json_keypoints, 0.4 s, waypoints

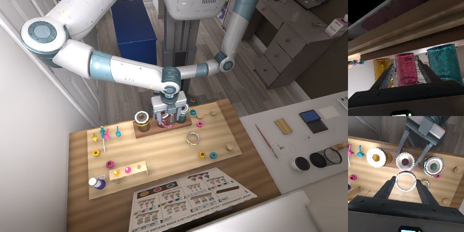R 498 -196 1012, 0 0 -100, -9 100 0, 73. L 437 -213 907, 91 -27 -31, 28 96 0, 82. Base. Camera 838 -274 1656, -47 15 -87, 20 98 5
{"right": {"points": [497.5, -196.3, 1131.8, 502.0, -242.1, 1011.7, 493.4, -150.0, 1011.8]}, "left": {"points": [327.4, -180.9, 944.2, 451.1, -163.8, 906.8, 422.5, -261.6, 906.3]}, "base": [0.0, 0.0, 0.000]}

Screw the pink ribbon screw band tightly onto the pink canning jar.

{"right": {"points": [441.4, -213.5, 1132.5, 473.1, -238.5, 1012.1, 408.3, -187.0, 1012.8]}, "base": [0.1, 0.0, 0.000]}
